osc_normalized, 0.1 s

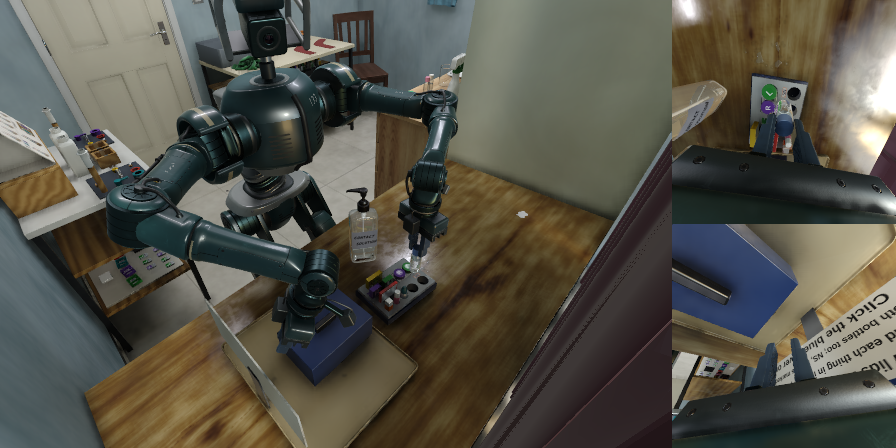R 445 -344 134, -27 -32 -91, 75 -66 1, 20. L 495 39 146, 0 0 -100, 98 -19 0, 23. Base. Camera 799 -509 744, -56 52 -65, 71 71 -5

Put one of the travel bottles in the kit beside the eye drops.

[0.000, 0.000, 0.000, 0.000, 0.000, 0.000, 0.63, 0.016, -0.034, -0.078, -0.006, -0.009, 0.020, 0.68, 0.000, 0.000, 0.000]
